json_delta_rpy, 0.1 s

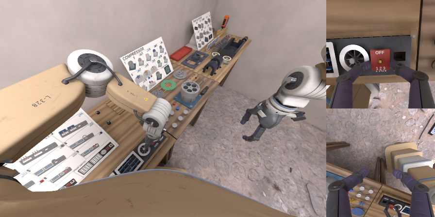R 296 -303 250, 0 0 -100, -98 21 0, 50, tips 0 -34 146, 0 33 146. L 285 76 64, 9 12 -99, 82 -57 0, 34, tips 0 25 146, 0 -25 146. Base. Camera 88 3 647, 58 5 -81, 8 -100 0

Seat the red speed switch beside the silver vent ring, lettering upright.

{"left": {"position": {"x": 0.2, "y": 0.1, "z": 1.0}, "rotation": {"roll": 0.3, "pitch": -0.2, "yaw": 0.0}, "grip": 0.15}}
